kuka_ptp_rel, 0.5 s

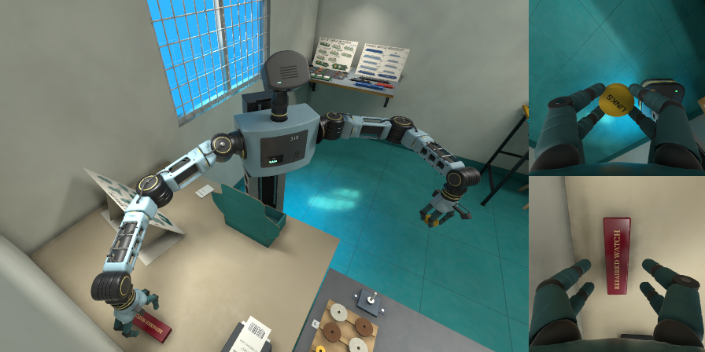R joints 48 72 -49 58 80 -84 -153, 439 -610 875, 0 0 -100, -70 71 0, 67, tips 19 -42 131, 19 41 131, -19 42 131, -19 -42 131. L joints 87 72 -88 78 89 -88 94, 491 481 954, 1 0 -100, -4 -100 0, 30, tips 18 23 130, 19 -23 131, -19 -24 131, -19 24 131. Torso joints 701. Base. Camera 825 -336 1711, -70 25 -67, 34 94 0

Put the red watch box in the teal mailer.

R: PTP_REL {A1 -3.10, A2 -4.95, A3 -0.67, A4 -6.36, A5 -0.80, A6 5.79, A7 -2.31}
R: GRIP(57.0)
R: SET_thumb({thumb_x 0.0, thumb_y 3.5, thumb_z 0.0})
R: SET_index({index_x 0.0, index_y -3.1, index_z 0.0})
R: SET_middle({middle_x 0.0, middle_y -3.6, middle_z 0.1})
R: SET_ring({ring_x 0.0, ring_y 3.9, ring_z 0.0})
L: PTP_REL {A1 -0.01, A2 0.06, A3 0.00, A4 0.05, A5 0.01, A6 0.02, A7 -0.01}
L: GRIP(15.1)
